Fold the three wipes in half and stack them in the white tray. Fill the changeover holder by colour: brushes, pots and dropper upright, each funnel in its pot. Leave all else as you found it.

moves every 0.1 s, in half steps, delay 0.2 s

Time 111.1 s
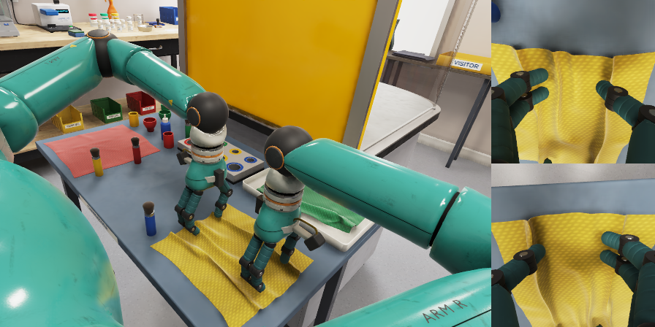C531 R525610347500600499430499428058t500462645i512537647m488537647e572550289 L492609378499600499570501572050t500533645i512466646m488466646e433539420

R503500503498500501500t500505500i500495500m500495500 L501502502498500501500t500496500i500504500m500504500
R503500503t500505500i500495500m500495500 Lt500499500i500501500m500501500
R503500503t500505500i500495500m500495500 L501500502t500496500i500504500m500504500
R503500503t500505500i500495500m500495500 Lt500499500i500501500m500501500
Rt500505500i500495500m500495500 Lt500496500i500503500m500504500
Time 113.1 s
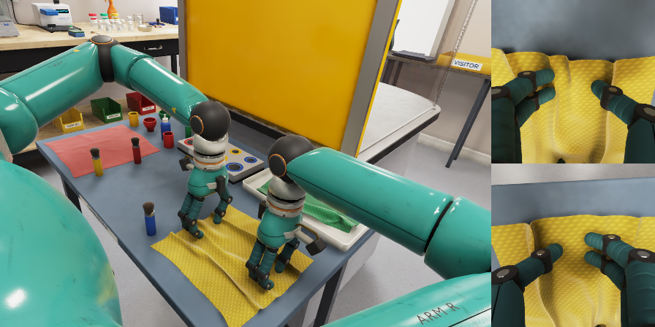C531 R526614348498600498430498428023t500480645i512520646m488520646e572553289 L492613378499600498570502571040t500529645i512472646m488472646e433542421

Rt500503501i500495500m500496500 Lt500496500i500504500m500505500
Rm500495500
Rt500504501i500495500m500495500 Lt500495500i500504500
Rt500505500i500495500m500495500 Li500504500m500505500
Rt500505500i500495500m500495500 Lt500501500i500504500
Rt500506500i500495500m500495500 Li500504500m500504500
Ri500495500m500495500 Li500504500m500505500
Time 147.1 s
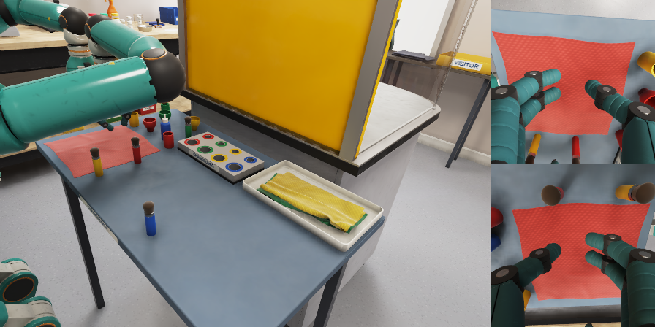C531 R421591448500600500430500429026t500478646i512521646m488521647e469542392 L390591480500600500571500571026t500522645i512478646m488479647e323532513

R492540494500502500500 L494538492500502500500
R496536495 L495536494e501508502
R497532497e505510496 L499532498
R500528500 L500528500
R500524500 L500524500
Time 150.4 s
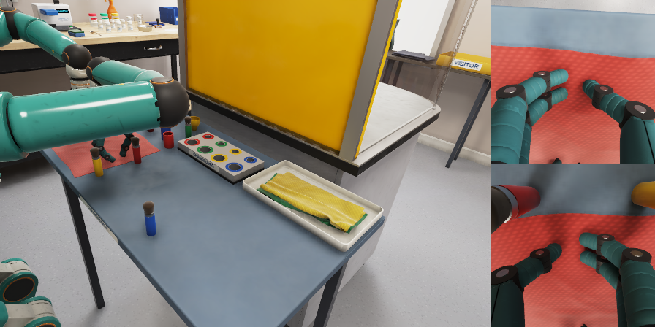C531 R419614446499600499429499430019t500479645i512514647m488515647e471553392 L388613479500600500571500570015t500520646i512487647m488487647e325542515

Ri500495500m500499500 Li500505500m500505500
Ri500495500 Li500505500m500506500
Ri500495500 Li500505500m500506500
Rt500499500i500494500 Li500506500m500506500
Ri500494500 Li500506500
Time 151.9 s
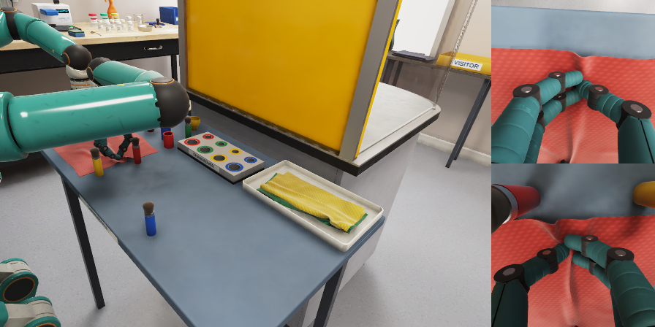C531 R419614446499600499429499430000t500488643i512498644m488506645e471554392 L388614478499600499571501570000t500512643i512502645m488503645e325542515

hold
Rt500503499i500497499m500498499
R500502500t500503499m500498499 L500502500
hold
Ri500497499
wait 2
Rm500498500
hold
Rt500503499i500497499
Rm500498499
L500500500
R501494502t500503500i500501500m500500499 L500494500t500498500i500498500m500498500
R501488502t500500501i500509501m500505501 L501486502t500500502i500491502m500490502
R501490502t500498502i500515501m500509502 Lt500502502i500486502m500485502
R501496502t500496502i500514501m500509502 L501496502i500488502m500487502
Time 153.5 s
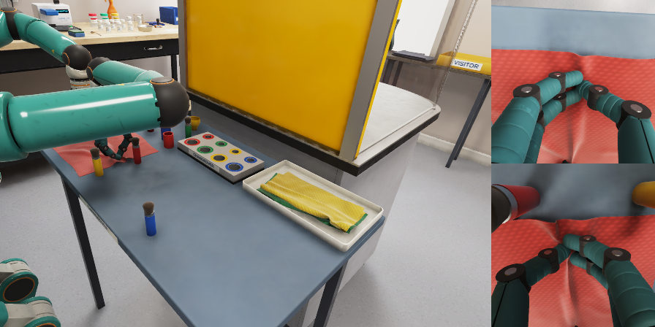C531 R419613446499600499429499430000t500490644i512498645m488503644e471553392 L388613478499600499571501570000t500512644i512501645m488502645e324541515

R501498502t500496501i500511501m500507501 Lt500504501i500490501m500489501
Rt500496500m500505500 L500498500m500494500
Rt500496500i500505500m500505500 L500498500t500505500i500494500m500494500
Rt500496500i500504500 Lt500503500
Rt500496500i500505500m500504500 Lt500505500i500495500m500495500
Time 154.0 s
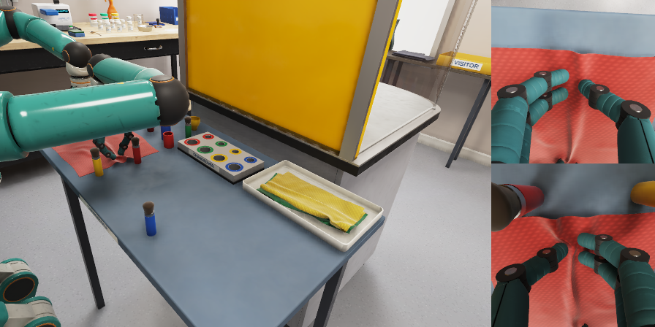C531 R419612447499600499429499430012t500485645i512514647m488514646e471553392 L388612479499600499571501570013t500516646i512486647m488486647e324541515

R501498502t500496500i500504500m500504500
Rt500496500i500504500m500504500 Lt500505500i500495500m500495500
Rt500496500i500504500m500504500 L500498500498500501500
Rt500496500i500504500m500504500 Lt500505500i500494500m500494500
Rt500496500i500504500m500504500 L500500500i500496500m500496500
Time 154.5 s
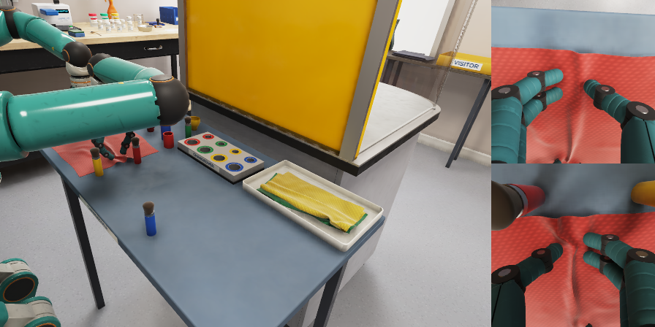C531 R419612447499600499429499430024t500479645i512520647m488520646e471552392 L388611479499600499571501570025t500522646i512479647m488479647e324541515

R500500500498500501500t500496500i500504500m500504500 Lt500505500i500495500m500495500
Rm500503500 Lt500504500i500496500
R500502500 L500502500
R500504500 L500504500
R500506500 L500506500m500499500
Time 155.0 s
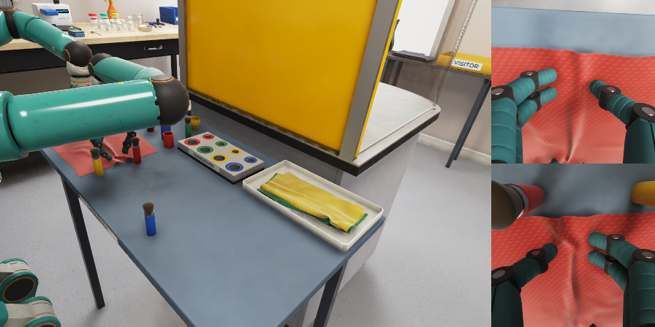C531 R419612447499600498429498430035t500473645i512525647m488525646e471553392 L388611479499600499571502570038t500528646i512473647m488473647e324541515

R500508500 L500508500
R500510500 L500508500
R500510500 L500508500
L500506500
hold
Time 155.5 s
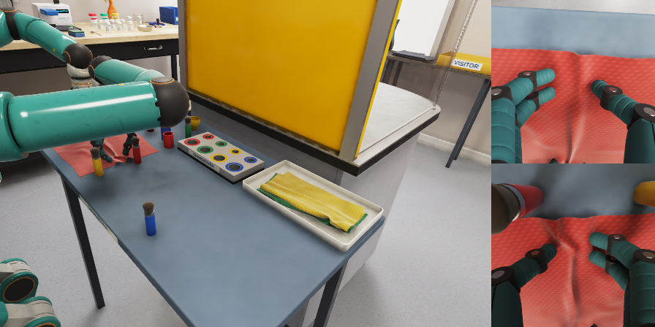C531 R419614447499600499429498430035t500473645i512526647m488526646e471554392 L388613479499600499571502570040t500529646i512472647m488472647e325542515

hold
Rt500504500i500495500m500495500 Lt500495500i500505500m500505500
hold
Ri500495500 Li500505500m500505500
Rt500505500i500495500m500495500 Lt500499500i500505500m500505500
Ri500495500m500495500 Li500505500m500505500
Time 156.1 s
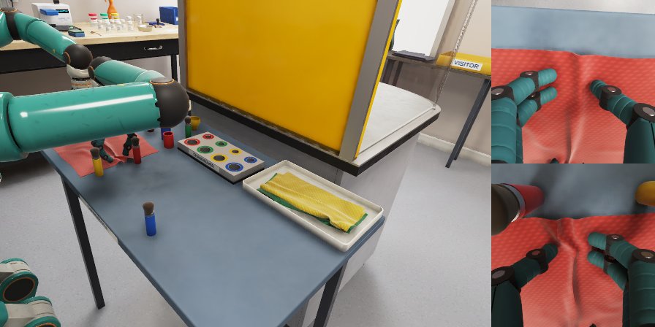C531 R420614447499600499429499430030t500475645i512522647m488522646e471554392 L388613479499600499571501570034t500527646i512476647m488476647e325542515

Rt500499500i500495500 Li500505500m500505500
Rt500499500i500495500m500495500 Li500505500m500505500
Ri500495500m500495500 Li500505500m500505500
Rt500501500i500495500m500495500 Li500506500m500505500
Rt500501500i500495500m500495500 Lt500499500i500506500m500505500
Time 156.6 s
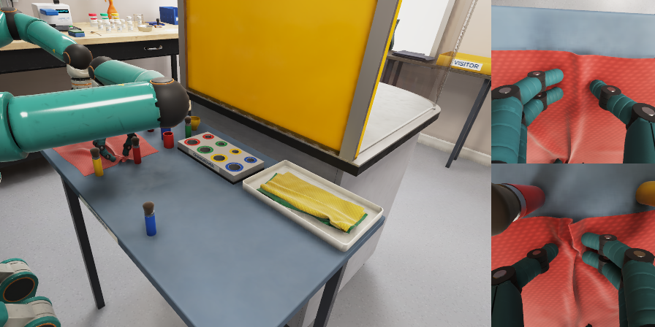C531 R420614447499600499429499430025t500474646i512516647m488517646e471554392 L388613479499600499571501570028t500528646i512482647m488482647e325542515

Ri500495500m500495500 Li500506500m500505500
Ri500494500m500494500 Li500506500m500505500
Ri500494500m500494500 Li500506500m500505500
Ri500494500m500498500 Li500506500m500506500
Ri500494500m500499499 Li500507500m500506500
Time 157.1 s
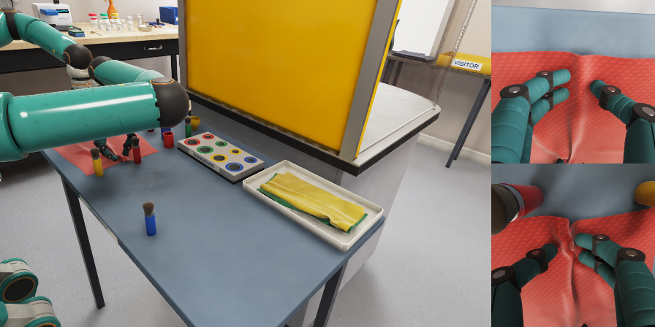C531 R419614447499600499429499430020t500474646i512510647m488513647e471554392 L388613479499600499571501570021t500528646i512490647m488489647e325542515

Ri500493499 Li500507499m500506500
Rt500504499i500496498m500495498 Li500502499m500506500
Rt500508498i500494497m500493498 Lt500495499i500505498m500503499
Rt500508498i500494497m500492498 Lt500492498i500508497m500504498
Rt500507498 Lt500491497i500510496m500504497
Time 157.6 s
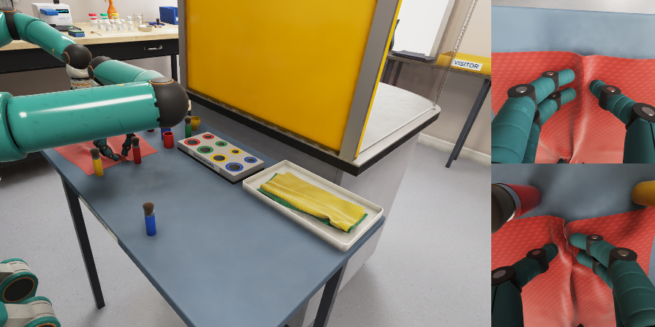C531 R419614447499600498429498430014t500476645i512504647m488510646e471554392 L388613478499600499571502570014t500527646i512493648m488498647e325542515

R499504498i500497499m500496499 Lt500493498i500510496
Rt500505499i500497499 Li500506498m500503499
Lt500497500
Rm500498500 Li500502500
Ri500497499 Lt500497500i500502500m500502500
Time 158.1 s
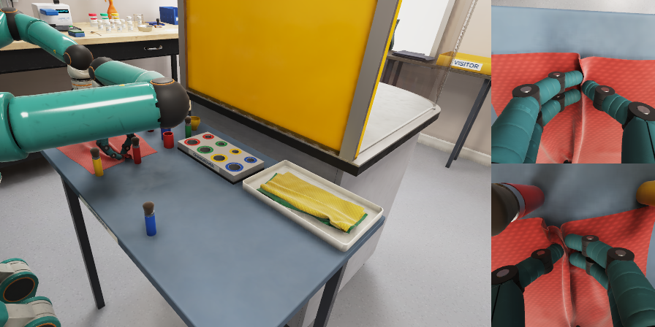C531 R420614447499600499429498430002t500481644i512499645m488502644e471554392 L388614479499600499571502570000t500518643i512502644m488502644e325542515

Rt500504499 Lm500502499
Lt500497499i500502499m500503499
Ri500497499m500499500 Lt500496499
hold
hold
Rt500504499
Rm500499499
L500504500
R499504498i500496499
Rm500499500
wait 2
Rt500505499
hold
Rm500499500
hold
Rm500498499
hold
L500500500i500501500m500501499
L500490500t500495500i500495501m500496500
L500486500t500496501i500487502m500488501
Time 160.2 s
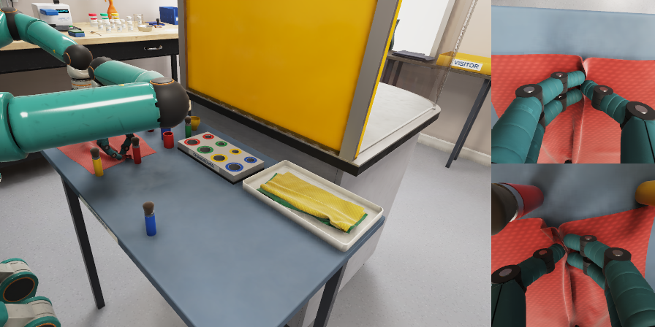C531 R419614447499600499429499430000t500483644i512498646m488500644e471554392 L388614479499600499571501570000t500517644i512504644m488503645e325542515

L501490502i500485502m500486502
L501496502502500499500t500501501i500486501m500486501
Lm500491501
L500498500t500504500i500493500m500493500
Lt500503500
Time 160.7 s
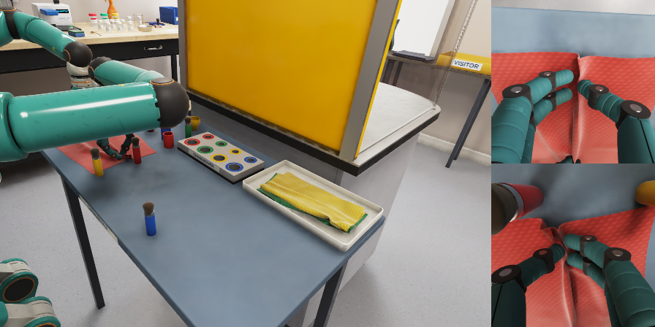C531 R419614447499600499429499430000t500483644i512498646m488500644e471554392 L388612479499600499571501570006t500514645i512490646m488490646e324541515

L500498500502500499500t500504500i500495500m500496500
hold
Lt500505500i500496500m500496500
hold
L500500500502500499500t500504500i500496500m500495500
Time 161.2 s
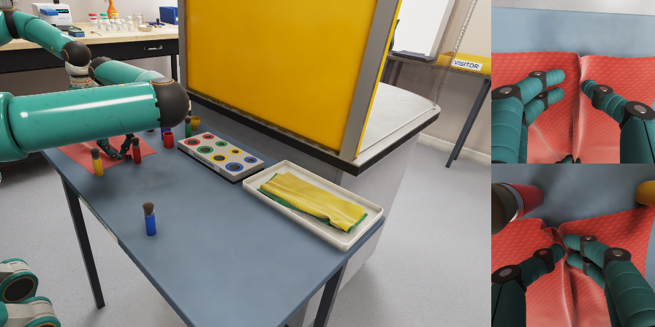C531 R419614447499600499429499430000t500483644i512498646m488500644e471554392 L388611479500600500571500570020t500519645i512482646m488482646e324541515

hold
L500502500
Lt500501500m500499500
L500504500
L500508500
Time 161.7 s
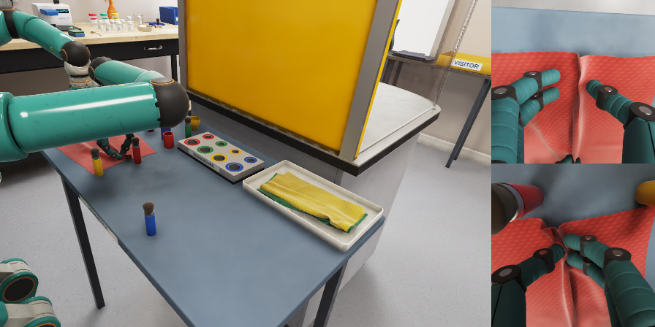C531 R419614447499600499429499430000t500483644i512498646m488500644e471554392 L388611479501600501571499570029t500523645i512478646m488477646e324541515

L500510500
L500510500
L500508500
hold
hold
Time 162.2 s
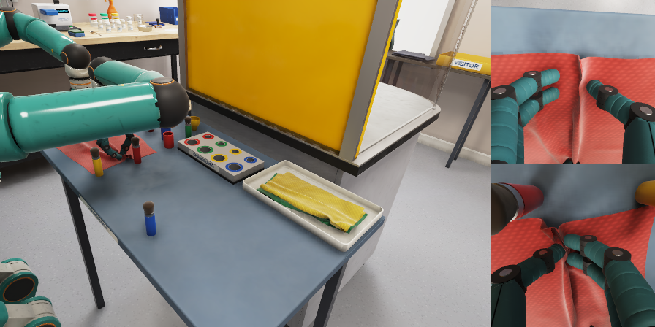C531 R419614447499600499429499430000t500483644i512498646m488500644e471554392 L388613479501600501571499570030t500524645i512477646m488477646e324542515

Lt500496500i500504500m500504500
L501504502
Lt500496500m500504500
Lt500495500i500504500m500505500
Li500505500m500505500
L501504502t500495500i500500501m500505500
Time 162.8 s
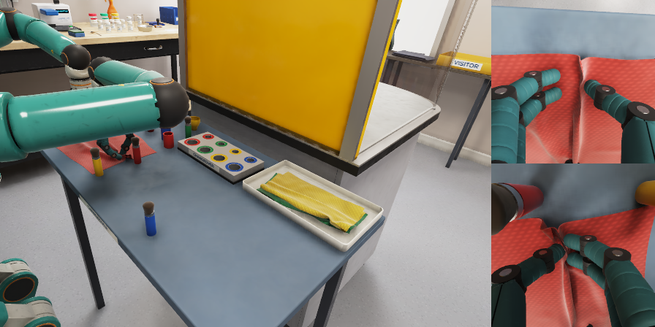C531 R419614447499600499429499430000t500483644i512498646m488500644e471554392 L388613479500600501571499570024t500520645i512478646m488481646e324542515

Lt500495500m500505500
Rm500499500 Lt500495500m500505500
Lt500495500m500505500
Lt500495500m500505500
Lt500495500m500505500
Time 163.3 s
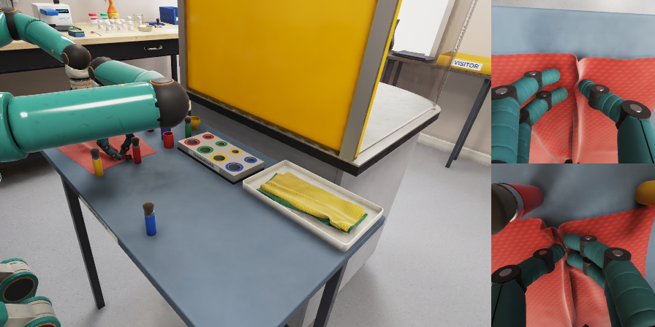C531 R419614447499600499429499430000t500483644i512498646m488500645e471554392 L388613479500600501571499570014t500514646i512477647m488488647e325542515

Lt500495500m500505500
Lt500494500i500501500m500505500
Lt500494500m500505500
Lt500498499i500501499m500505500
Lt500496498i500503499m500502499
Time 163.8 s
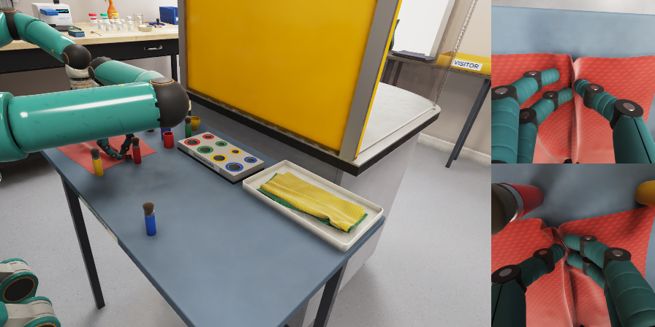C531 R419614447499600499429499430000t500483644i512498646m488499645e471554392 L388613479501600501571499570007t500509647i512477647m488494647e325542515

Lt500493497i500506499m500504498
Lt500489496i500508498m500506497
Lt500489496
hold
L500504500
Lm500507497
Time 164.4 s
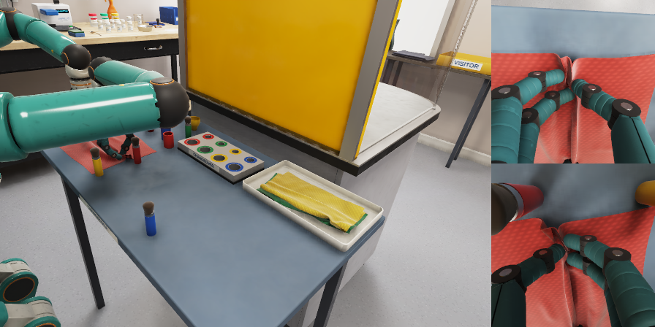C531 R419614447499600499429499430000t500483644i512498646m488499645e471554392 L389613479501600501571499570000t500507646i512484645m488495647e324542515

hold
L500506500
Le500496500
hold
L501506502
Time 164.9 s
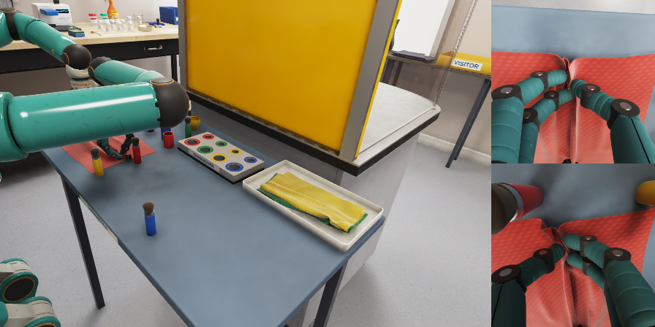C531 R419614447499600499429499430000t500483644i512498646m488499645e471554392 L389613479501600501571499570000t500506646i512485645m488495647e325542515

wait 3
L501506502
hold
hold
L501506502
hold
hold
R500504500 L501504502
R500502500500500500500 L501502502
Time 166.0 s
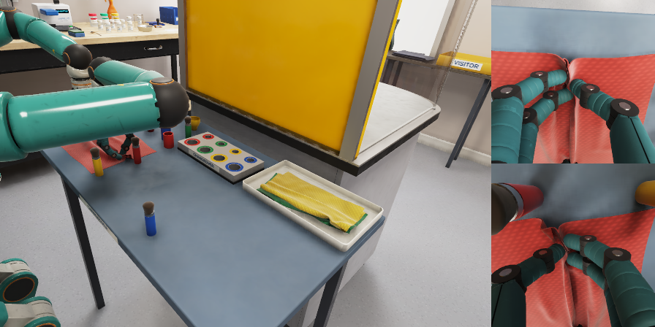C531 R419614447499600499429499430000t500483644i512498646m488499645e471554392 L389613479501600500571499570000t500505646i512485645m488494647e325542515

R500500500502498499500 L501500502500498500500
R500498500 L500498500
R498496501t500505498m500498499 L500494500498498501500
R498494501 L500492500
R498492501502498499500 L500492500
R498492501 L500492500
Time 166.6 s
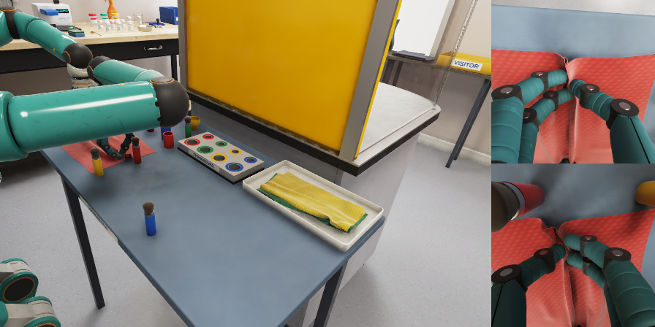C531 R419613447500600500429500429000t500484644i512498646m488499645e471553392 L389612479500600500570500571000t500505645i512485645m488494647e325541515

R498490501t500504499 L500490500
R500490503 L498490501501498502500
R500488503 L498490501i500501500
R500488503 L500488503
R500486503500498500500t500504499 L500486503m500509497
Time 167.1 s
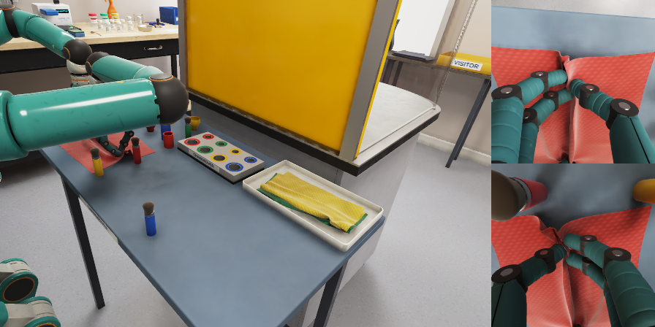C531 R419610448500600500430500429000t500484644i512498646m488499644e470552393 L389609480499600500570500572000t500504645i512485645m488494647e324540514

R500484503 L500484503
R500484503 L500484503
R498484501 L498484501500498500500
R498482501 L497482503t500492496
R500482503e499482498 L498484504
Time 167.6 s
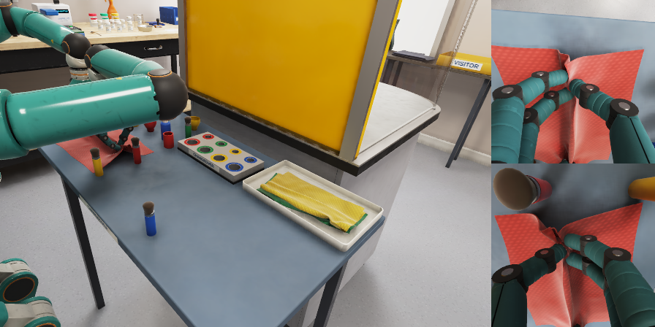C531 R419607448500600500431500428000t500484644i512498646m488499644e470550393 L389606480500600500569500572000t500504645i512486645m488494647e324538514

L500490503
R500498500
R500502500498498501500
hold
hold
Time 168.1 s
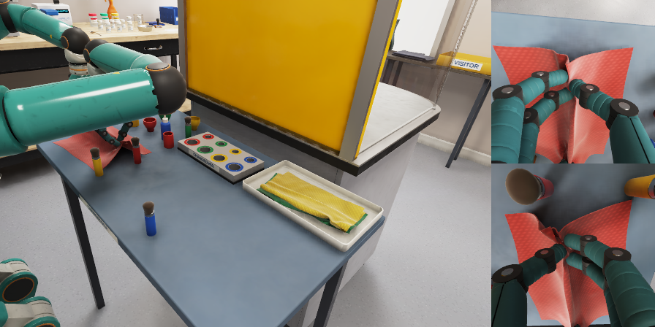C531 R419604449500600500431500428000t500484644i512498646m488499644e469547393 L388603481499600500569500572000t500504645i512486645m488494647e323537514

hold
R499506498 L499508496
R500510497 L498516494
R500512497 L495518494
R502508499 L496514495
R500506500 L496506495t500496498i500501501m500505498
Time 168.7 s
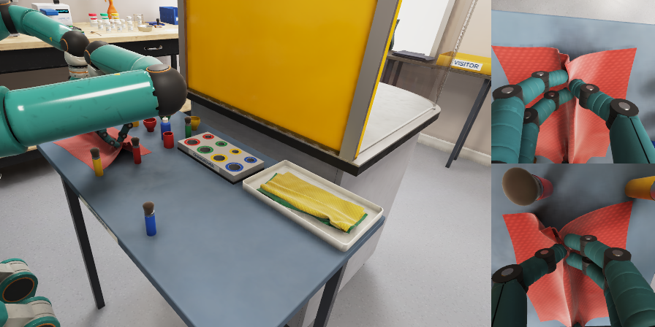C531 R419605448500600500431500427000t500484644i512498646m488499644e470548393 L388606480500600500569500572000t500504645i512486645m488494647e323538514

L497502497t500503499i500502501m500499498
R500502500 L497500497t500510500i500500501m500492499
R500502500 L497500497t500508500i500502501m500494499
Lt500511501i500497501m500490501
R500502500 L499500498500502500500t500506500m500495500
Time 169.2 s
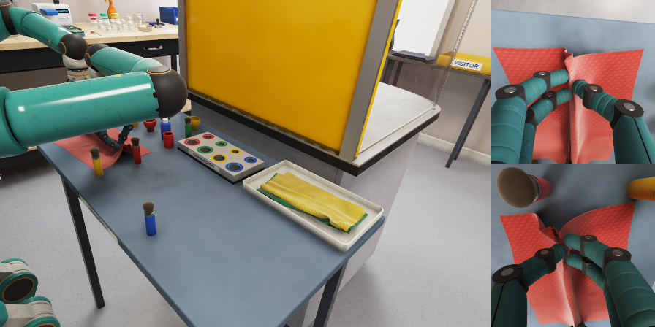C531 R419606448500600500431500427000t500484644i512498646m488499644e470549393 L387606479499600500569500573006t500511645i512487646m488490646e323538514

L497502497t500506500i500494500m500494500
R502502499 Li500496500
L499500498t500505500i500495500m500495500
L499500498i500496500m500496500
R500502500 L499500498t500505500i500495500m500495500
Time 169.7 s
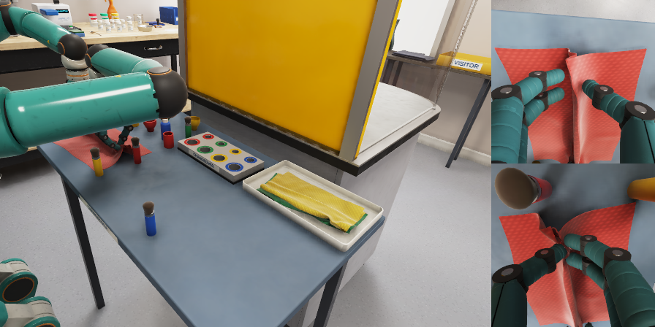C531 R419607448500600500431500427000t500484644i512498646m488499644e470549393 L386607478499600500569500572021t500520645i512481647m488482646e323538514

Li500496500m500496500
L499500498500502500500t500505500i500495500m500495500
R500502500 L499502498t500503500
L500504500
R500502500 L500506500
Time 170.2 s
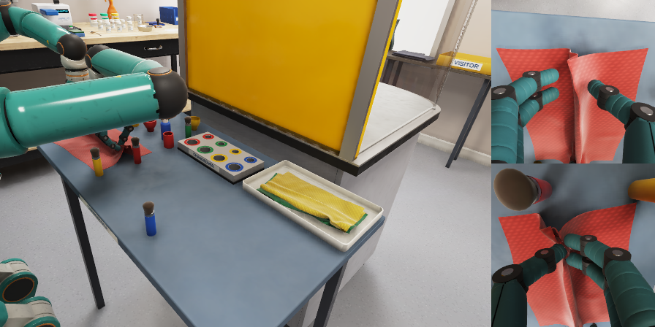C531 R419607448500600500431500427000t500484644i512498646m488499644e470549393 L386607478500600500570500571034t500526645i512475647m488475646e323538514

R500502500 L500510500
R500504500 L502514499
L502516499
R500502500 L500518500
R500502500 L500520500
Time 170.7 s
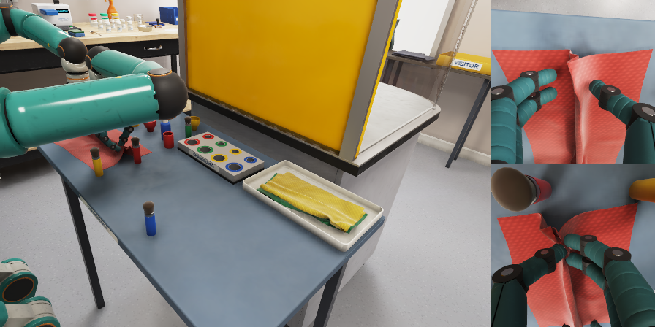C531 R419608448500600500431500427000t500484644i512498646m488499644e470550393 L386609478499600500570500571035t500527645i512474647m488474646e323539515

R500504500 L500520500
hold
hold
L500502500
hold
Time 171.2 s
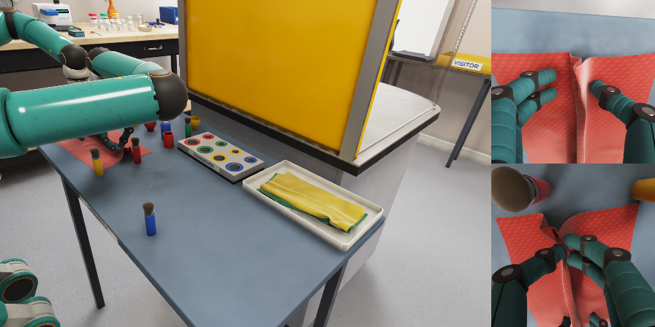C531 R419609448500600500431500427000t500484644i512498646m488499644e470550393 L386613478500600500570500571035t500527645i512474647m488474646e324542515

Lt500498500i500503500m500502500
Lt500495500i500505500m500505500
hold
Lt500495500i500506500m500505500
Lt500495500i500506500m500505500
Lt500495500i500506500
Lt500495500i500507499m500505500
R500500500 Lt500495500i500502499m500505500
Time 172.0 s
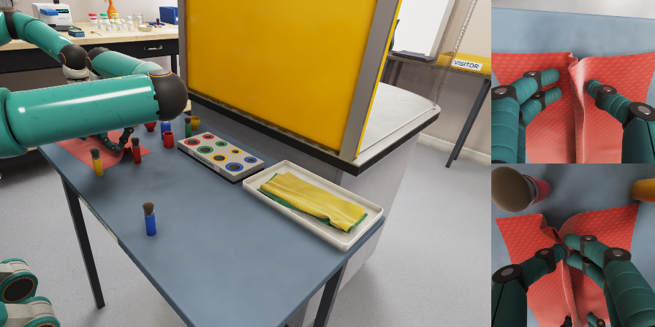C531 R419609448500600500431500427000t500484644i512498646m488499644e470550393 L386613478499600500570500571025t500521646i512477647m488481646e324542515

Lt500495500
Lt500495500m500505500
L497502500t500495500m500505500
Lt500494499m500505500
Lt500499499m500505500
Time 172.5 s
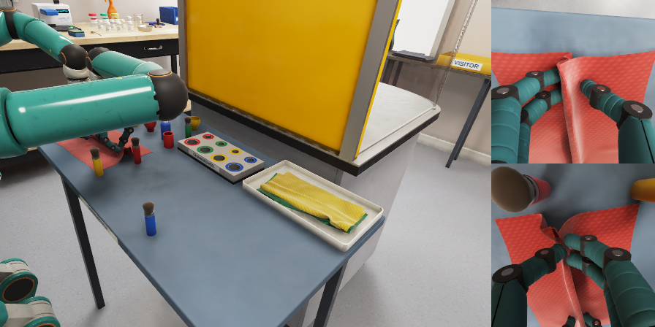C531 R419609448500600500431500427000t500484644i512498646m488499644e470550393 L387613478500600501570500571015t500516646i512480646m488487647e324542515

Lm500505500
L499502498m500505500
Lm500505500
Lm500505500
Lm500504499
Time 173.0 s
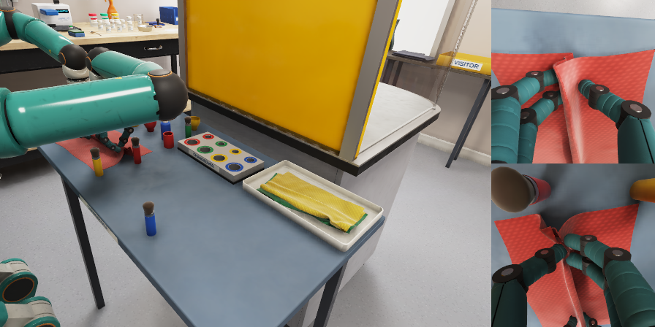C531 R419608448500600500431500427000t500484644i512498646m488499644e470550393 L386613478500600500570500571011t500515645i512480646m488494647e324542515

Lt500496499i500503499m500503498
Lt500493498i500505499m500505497
Lt500493497i500506498m500505497
Lt500494498
hold
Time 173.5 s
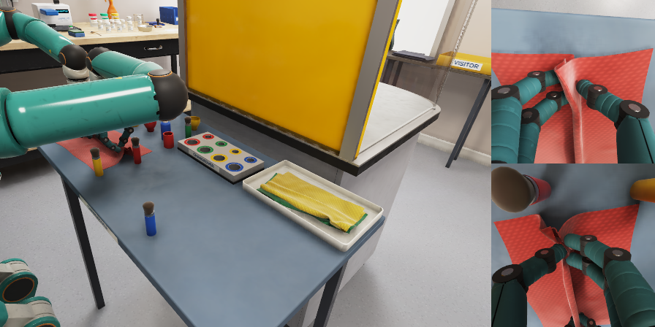C531 R419609448500600500431500427000t500484644i512498646m488499644e470550393 L386613478499600500570500571004t500511645i512483646m488498645e324542515

Li500502500m500504499
hold
hold
Lt500495498m500505498
Li500501500
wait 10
R497496500 L500496500
R497490500 L500490503
R497488500 L500486503
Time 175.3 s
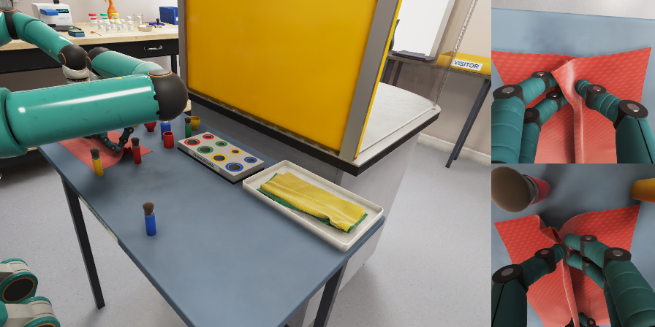C531 R419608448500600500431500427000t500484644i512498646m488499644e470550393 L386613478499600500570500571001t500511644i512486645m488498646e324542515

R497486500 L500484503500498500500
R497486500 L500484503
R497484500 L501482502
R499484498 L501482502
R499482498 L500482503
